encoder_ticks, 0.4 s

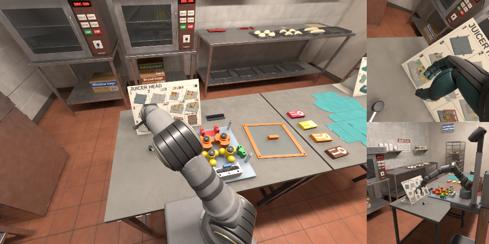R joints -49 35 -31 92 31 22 -15, 558 235 132, 0 0 -100, 95 31 0, 34, tips 12 16 105, 18 62 105, 4 62 105. Torso joints 590. Base. Head -12 47. Camera 18 144 712, 67 -14 -73, -20 -98 0
1495,2451,1699,3096,2399,2294,1876,34,12,16,105,18,62,105,4,62,105,590,0,0,2048,1917,2582

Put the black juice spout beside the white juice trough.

1747,2417,1970,3116,2485,2298,1500,34,12,16,105,18,62,105,4,62,105,590,0,0,2048,1916,2582
